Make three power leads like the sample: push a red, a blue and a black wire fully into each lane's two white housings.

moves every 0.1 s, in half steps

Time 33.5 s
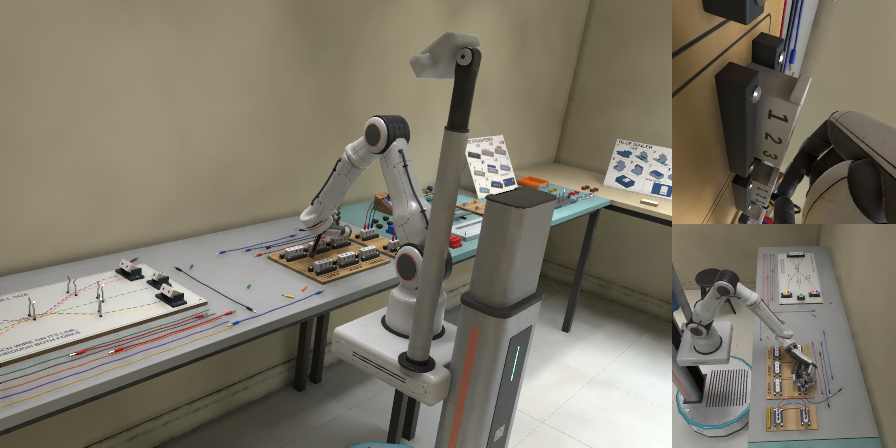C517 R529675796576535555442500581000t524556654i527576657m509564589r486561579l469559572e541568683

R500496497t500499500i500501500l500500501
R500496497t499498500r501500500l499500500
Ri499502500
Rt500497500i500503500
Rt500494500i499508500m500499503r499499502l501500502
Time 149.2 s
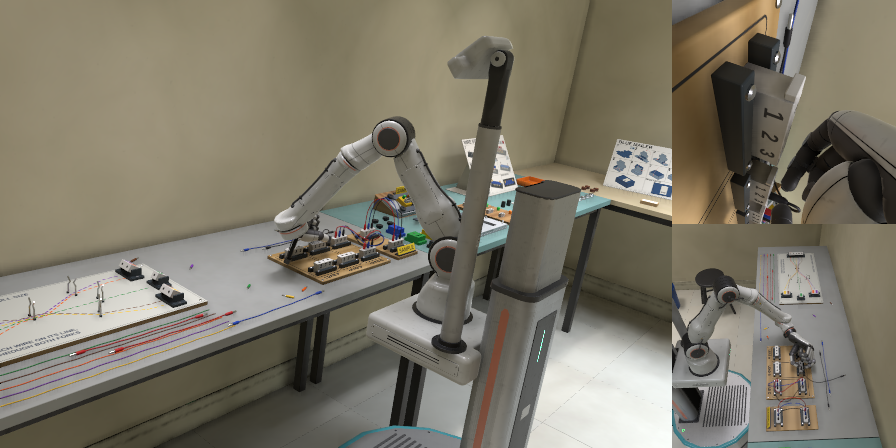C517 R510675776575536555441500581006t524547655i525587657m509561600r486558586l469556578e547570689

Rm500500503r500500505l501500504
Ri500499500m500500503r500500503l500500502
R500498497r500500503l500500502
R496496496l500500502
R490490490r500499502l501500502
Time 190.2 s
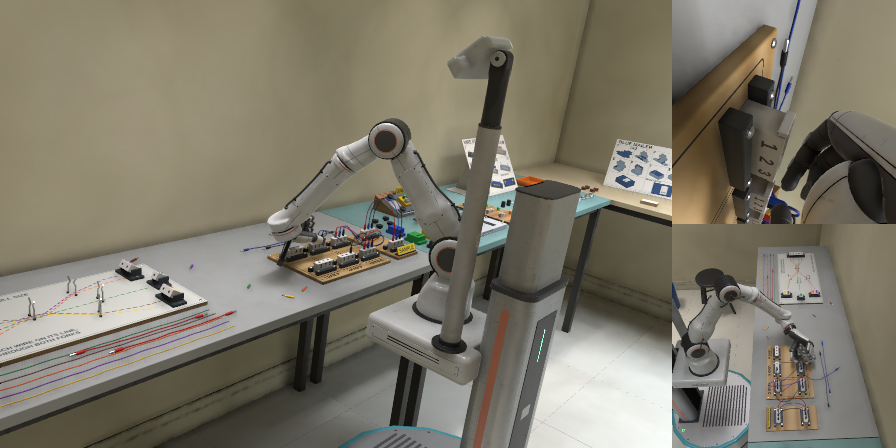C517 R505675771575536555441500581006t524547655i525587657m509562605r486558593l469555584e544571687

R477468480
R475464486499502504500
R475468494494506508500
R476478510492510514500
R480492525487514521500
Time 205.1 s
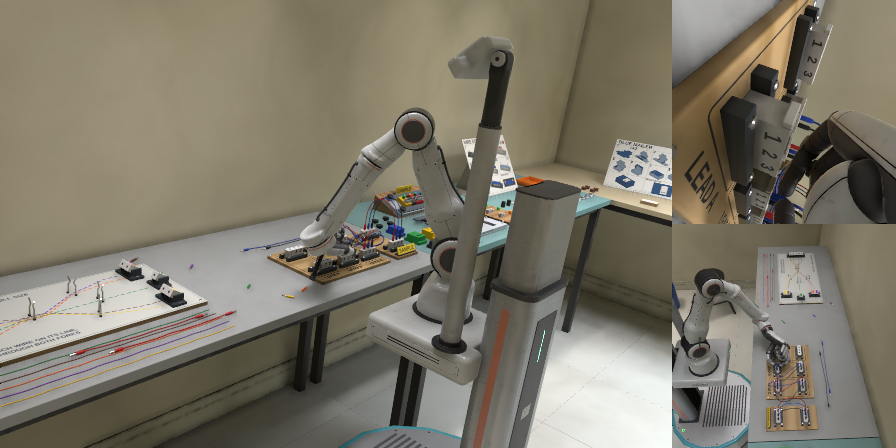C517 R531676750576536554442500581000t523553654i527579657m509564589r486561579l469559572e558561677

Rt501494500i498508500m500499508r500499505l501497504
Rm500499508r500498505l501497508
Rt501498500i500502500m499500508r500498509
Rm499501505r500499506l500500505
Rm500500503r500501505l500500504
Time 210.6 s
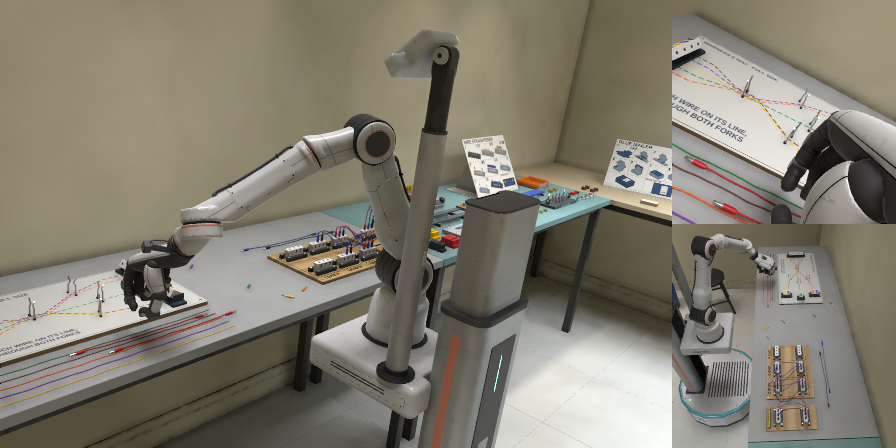C517 R402671593488599488430500571006t524546654i525587657m509561605r486557594l470556584e522560614

B500519500
hold
hold
hold
hold
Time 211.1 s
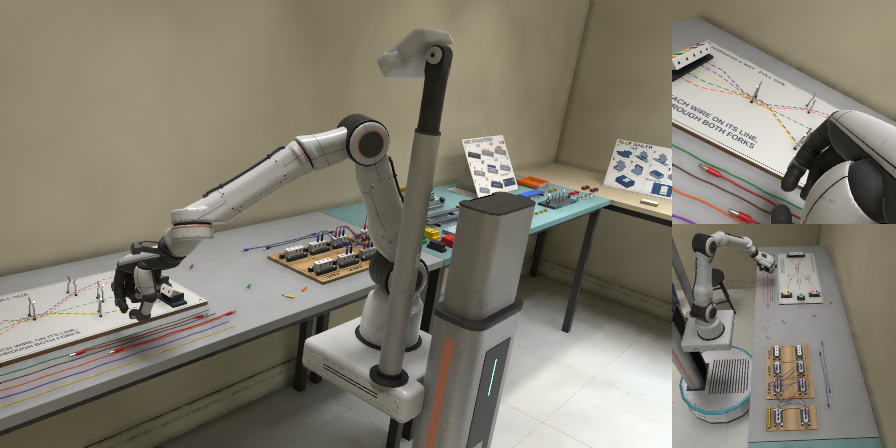C517 R399670590488598488430500571006t524546654i525587657m509561605r486557594l470556584e519560611

hold
hold
hold
R501510501
R503522500
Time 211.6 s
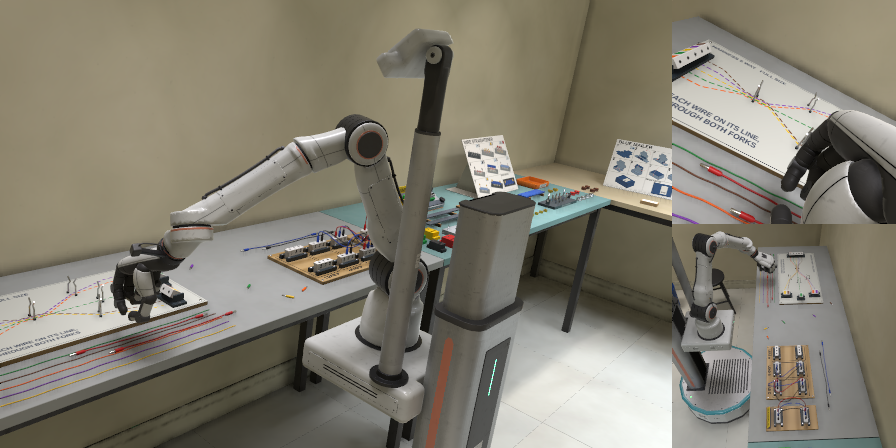C517 R399672590488598488430500571006t524546654i525587657m509561605r486557594l470556584e519560611

R503542500
R504552501
R504546501
R501530501
R501512501
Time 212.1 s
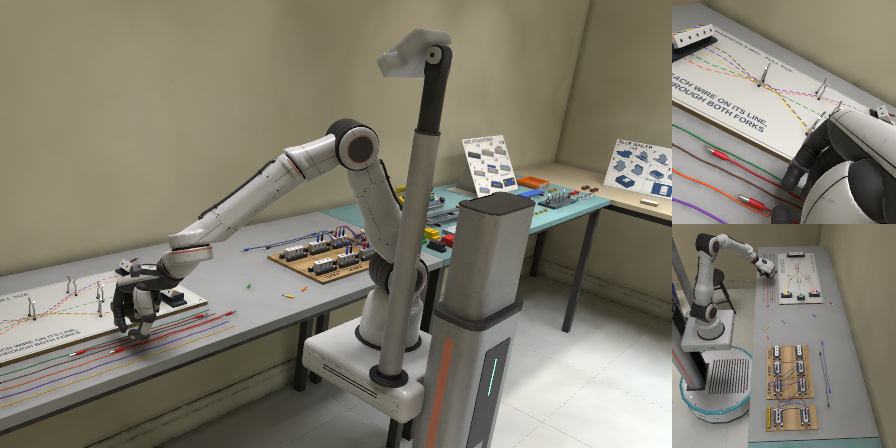C517 R399683590488598488430500571006t524546654i525587657m509561605r486557594l470556584e514563609

hold
hold
hold
R496510496500498500500
R491522492500494500500
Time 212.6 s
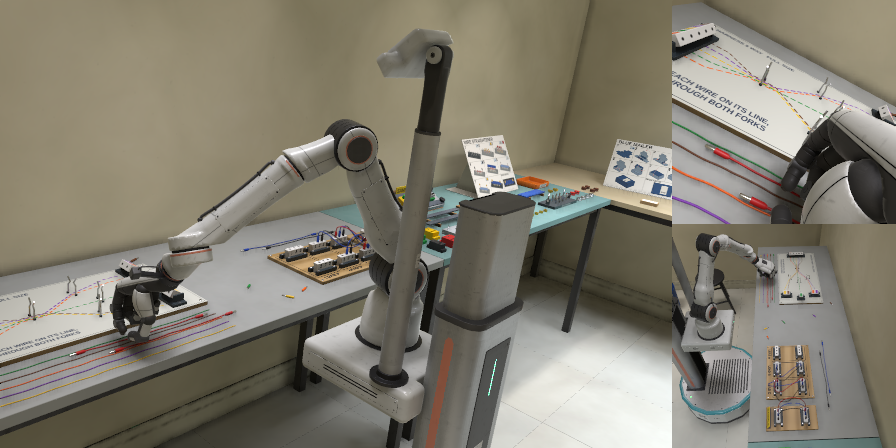C517 R398685589488599488429500570006t524546654i525587657m509561605r486557594l470556584e513563608

R487532487500494500500
R487532487499494501500
R493526490
R499516496
hold
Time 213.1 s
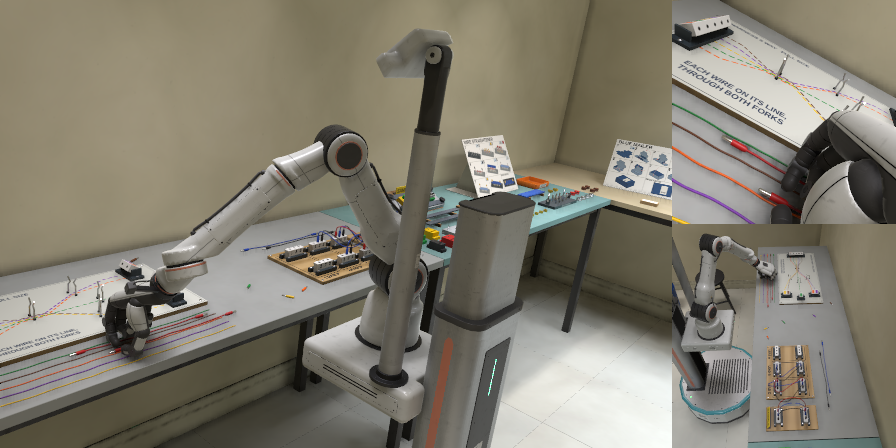C517 R396691587488598487426500568006t524547654i525586656m509561605r486557594l470556584e508567606

hold
Rt500502500i500497500
Rt500504500i500495500
hold
Rt500504500i500495500
Ri500495500
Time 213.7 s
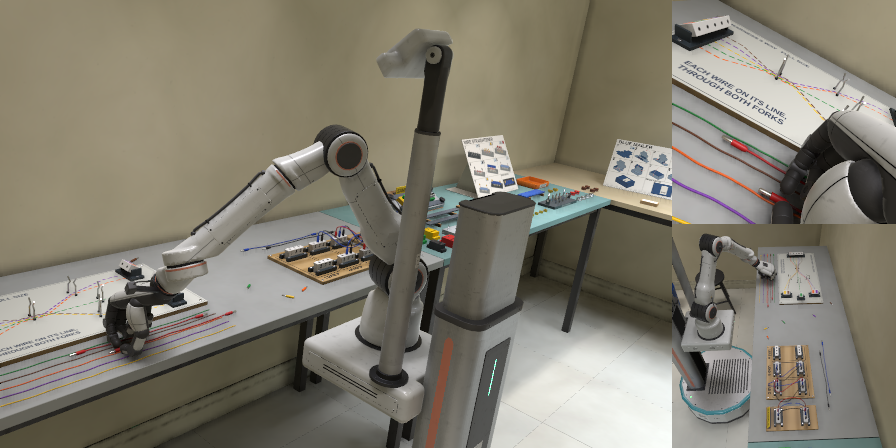C517 R396691586488598487426500568000t524550654i526582656m509561605r486557594l470556584e508567606

Rt500503500
Rt500503500i500495500
Rt500503500i500495500
Rt500503500
R501502501t501502499i501497498m500501499r500500499
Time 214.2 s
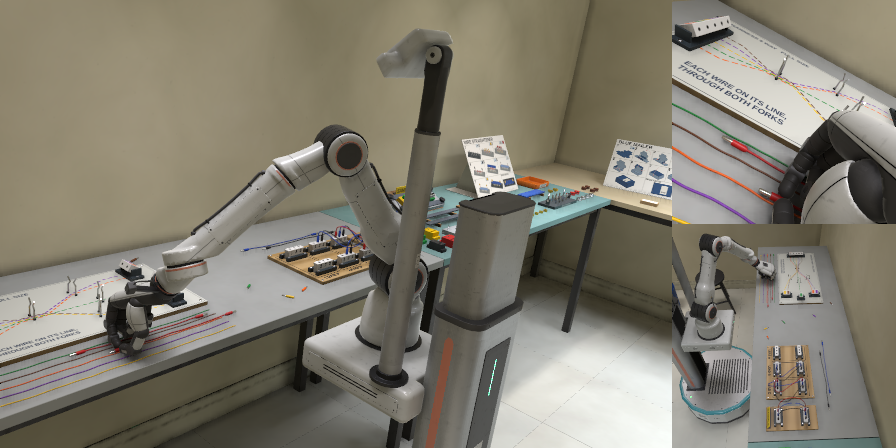C517 R396691586488598487426500568000t524553654i526577657m509561605r486557594l470556584e508567606

Rm500501497r500500497l500500498
Rt501504498i501496498m500500496r500500496l500500497
Rm500500496l500500497
Rr500501497
hold
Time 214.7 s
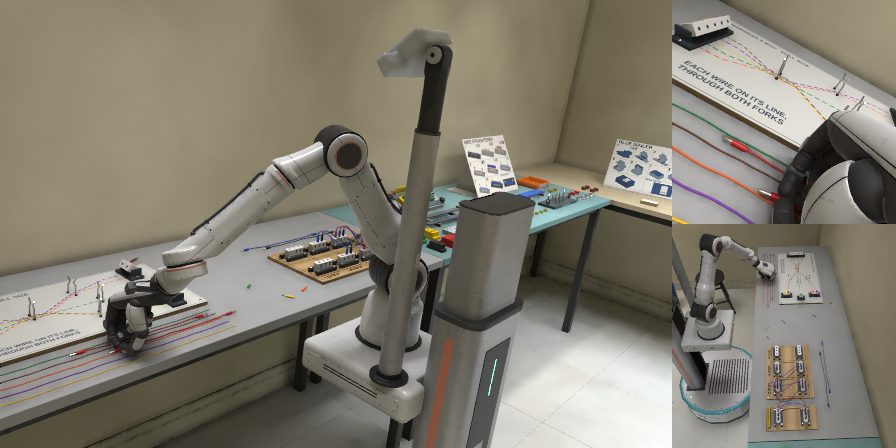C517 R396691586488598487426500568000t524554654i527576656m509562600r486558589l469556581e508567606

R503500500
hold
R503492500
R503484500
R501472501m500500499l501501499
R501466501m500500498r499500499l501501498
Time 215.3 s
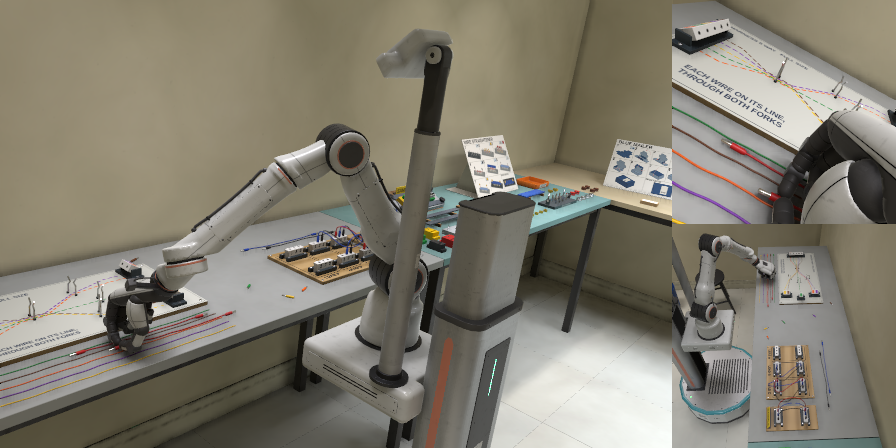C517 R396688586488598487426500568000t525554654i527576656m509562600r486558589l470556581e510566607

R501474501t501505498i501496498m500500497r499501497l501501497
Rt501506498i501495498m500500496r500501496l500501497
Rm500500496r500501496l500501497
Ri500495497m500500496r500501496l500501497
R501496501m500500496r500501496l500501497
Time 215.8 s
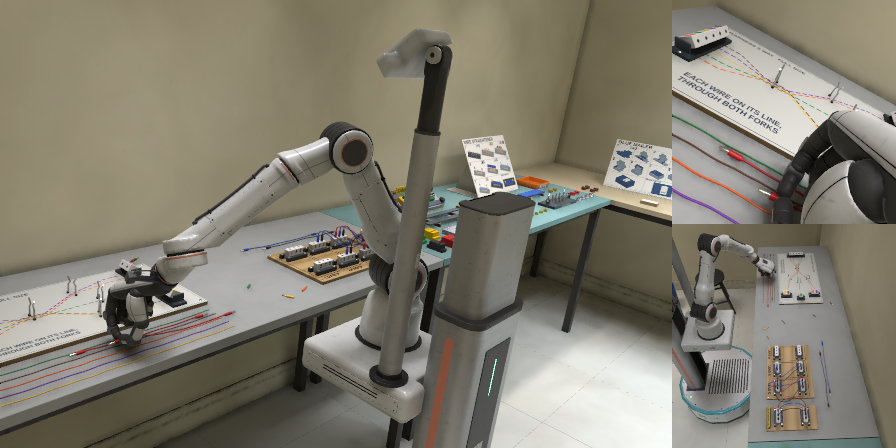C517 R396685586488598487426500568000t525554654i527576657m509562594r486559584l469558576e511565607

R506484506
R510466510m500501497r500501497l500501497
R517438517501500499500
R523416525504498496500
R526404528507498493500t501506497i501494497m500501499r499501499
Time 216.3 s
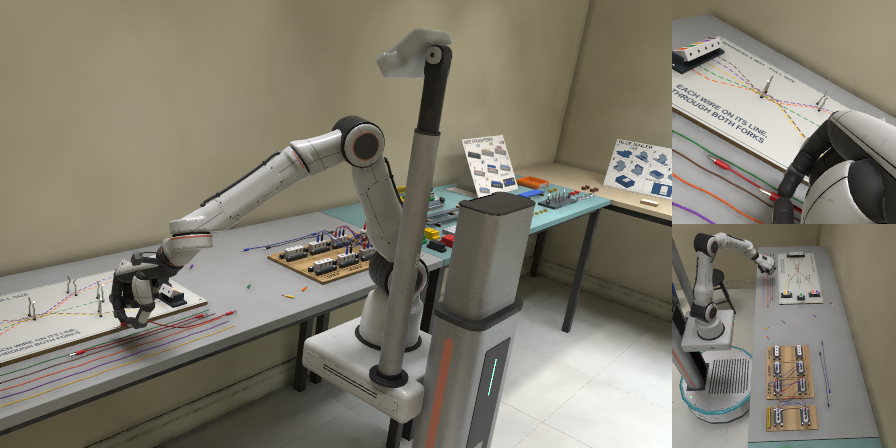C517 R399673590489599488426500567000t525554654i526576657m509563590r486560580l469559572e519561611

R524400530508498491500t501507496i501493496
R526398534511496489500t501509496i502492495
R526402540513496487500t501510496i502491495
R527410549513496487500t501511495i502489494
R528416559514496489500t502512494i502488493
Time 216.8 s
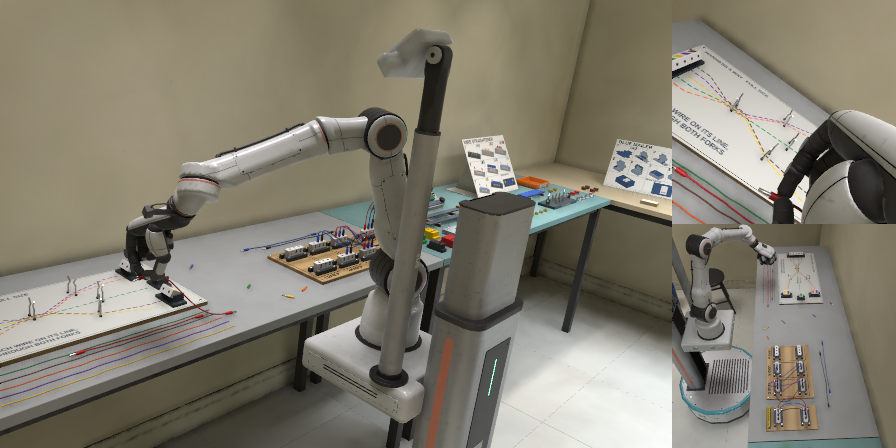C517 R406648600498600497424500565000t524555654i526576657m509564589r485561579l468559572e530556616

R530418566514498489500
R528420565514498489500
R528420568514496489500
R528420568513496487500
R528422568513498487500
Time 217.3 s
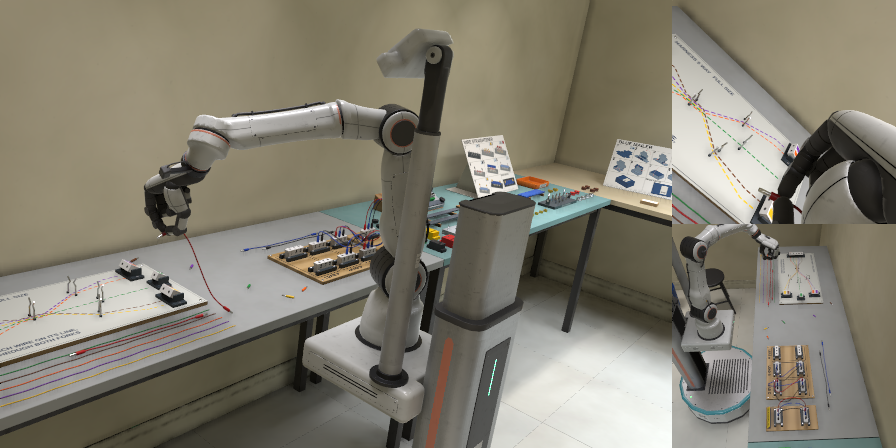C517 R415627618507599509422500563000t524555654i526576657m509564589r485561579l468559572e539554621

R528420568516498487500
R530420569516496487500
R531422568514496489500
R530430572516498490500
R527440578516498490500
